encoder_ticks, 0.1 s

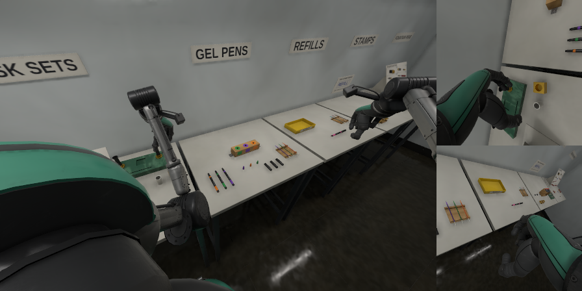R joints 81 -5 -21 26 14 -68 9, 728 -93 267, 0 -1 -100, 100 9 -1, 26, tips 16 19 107, 16 76 108, 6 43 75, -10 40 66, -22 39 60. L joints 33 -2 44 125 -29 -114 -50, 322 497 227, -31 19 -93, -90 -37 23, 63, tips 15 -8 124, 24 -86 126, 7 -86 125, -10 -40 66, -21 -39 59. Torso joints 361. Base. Head 35 38. Camera 84 49 580, 63 46 -63, 57 -82 -2
2972,1990,1810,2346,2208,1274,2154,26,16,19,107,16,76,108,6,43,75,-10,40,66,-22,39,60,2429,2023,2550,3466,1720,755,1484,63,15,-8,124,24,-86,126,7,-86,125,-10,-40,66,-21,-39,59,361,0,0,2048,2446,2476

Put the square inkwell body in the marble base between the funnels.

2973,1989,1810,2346,2208,1273,2154,27,16,18,107,16,76,108,6,43,74,-10,40,66,-21,39,60,2342,2020,2465,3535,1684,747,1689,63,15,-8,124,24,-86,126,6,-87,125,-10,-40,66,-21,-39,59,360,0,0,2048,2446,2475
